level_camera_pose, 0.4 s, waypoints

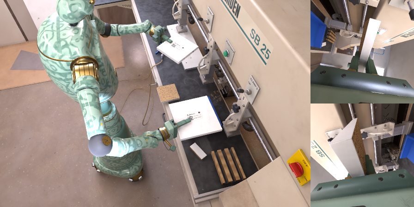R 121 1071 638, 89 0 46, 0 100 0, 18. L 50 1025 1166, 67 1 -74, 0 -100 -1, 18. Base. Camera 2379, -3 82 58, 100 4 0
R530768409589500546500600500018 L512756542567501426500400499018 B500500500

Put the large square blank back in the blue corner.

R530767410589499546501600500000 L512756542567500426499400500000 B494564500
